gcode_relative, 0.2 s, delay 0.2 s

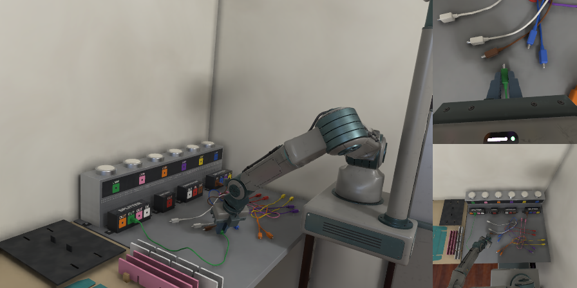R 421 262 26, 42 -25 -87, -53 -85 -1, 12. Camera -155 1229 573, 53 -82 -22, -83 -55 8

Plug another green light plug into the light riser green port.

G91 G1 X26.1 Y16.6 Z33.4 A0.0 B0.0 C4.0 S0.3
